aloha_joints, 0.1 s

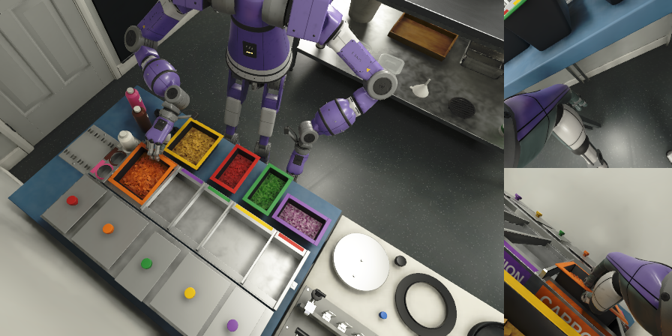R joints 34 48 -55 117 -23 -65 77, 493 -191 946, 52 -11 -85, 85 -5 53, 0, tips 16 43 121, 22 55 124, 6 52 124, -10 43 56. L joints 30 66 -73 109 15 -44 72, 273 279 750, -25 0 -97, -97 1 25, 96, tips 15 12 123, 21 -106 124, 4 -106 125, -13 -107 122. Torso joints 518. Base. Camera 882 268 1894, -43 -12 -89, -32 95 3
[0.516, 1.151, -1.268, 1.909, 0.255, -0.775, 1.259, 1.00, 0.015, 0.012, 0.123, 0.021, -0.106, 0.124, 0.004, -0.106, 0.125, -0.013, -0.107, 0.122, 0.599, 0.829, -0.960, 2.042, -0.401, -1.126, 1.350, 0.00, 0.016, 0.043, 0.121, 0.022, 0.055, 0.124, 0.006, 0.052, 0.124, -0.010, 0.043, 0.056, 0.518, 0.000, 0.000, 0.000]

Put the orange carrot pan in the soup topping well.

[0.515, 1.152, -1.268, 1.908, 0.255, -0.773, 1.259, 1.00, 0.015, 0.012, 0.123, 0.021, -0.106, 0.124, 0.004, -0.106, 0.125, -0.013, -0.107, 0.122, 0.578, 0.826, -0.952, 2.026, -0.424, -1.105, 1.388, 0.00, 0.016, 0.075, 0.102, 0.019, 0.033, 0.112, 0.004, 0.029, 0.107, -0.010, 0.043, 0.056, 0.518, 0.000, 0.000, 0.000]
